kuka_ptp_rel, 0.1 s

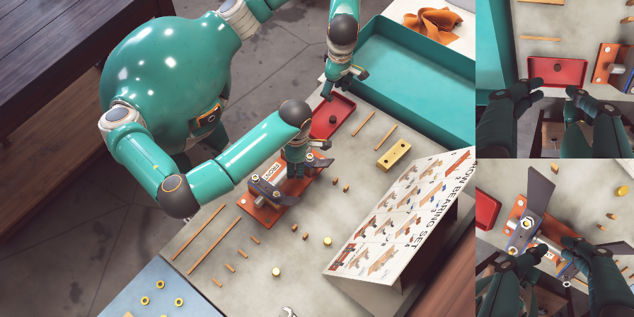R joints 133 47 -79 97 -70 91 -45, 467 -9 127, -1 1 -100, 57 -82 -2, 19, tips 0 -19 145, 12 17 147, -12 17 147. L joints 147 88 -99 120 -64 89 -32, 420 238 142, -1 0 -100, -2 -100 0, 34, tips 0 26 145, 12 -25 146, -12 -25 147. Torso joints 366. Base. Camera 816 -483 1209, -39 32 -86, 76 64 -11

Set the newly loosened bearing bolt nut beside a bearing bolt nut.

R: PTP_REL {A1 0.72, A2 -0.65, A3 -0.85, A4 -0.51, A5 0.31, A6 -0.62, A7 9.68}
R: GRIP(19.3)
L: GRIP(33.6)
